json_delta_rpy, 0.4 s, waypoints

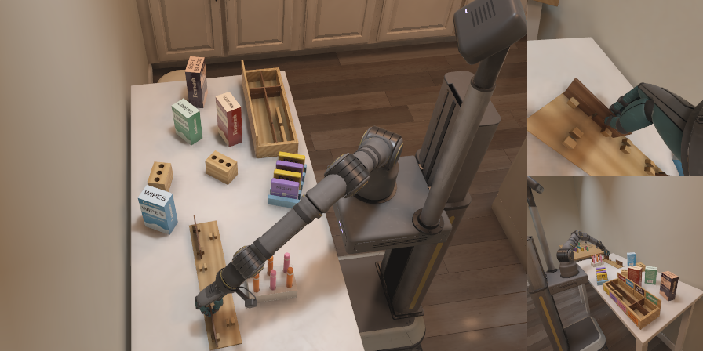R 575 321 48, 0 0 -100, 100 7 0, 0, tips 13 33 104, 18 43 105, 3 43 105. Base. Camera 542 996 1373, -10 -64 -76, -99 15 1

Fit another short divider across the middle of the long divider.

{"arm": {"position": {"x": 0.8, "y": -0.2, "z": 6.4}, "thumb": {"thumb_x": 4.0, "thumb_y": 30.4, "thumb_z": -17.4}, "index": {"index_x": -1.8, "index_y": -20.9, "index_z": -11.9}, "middle": {"middle_x": 0.9, "middle_y": -11.9, "middle_z": -6.8}}, "base": {"forward": 0.1, "left": 0.0, "turn_left": 0.0}}
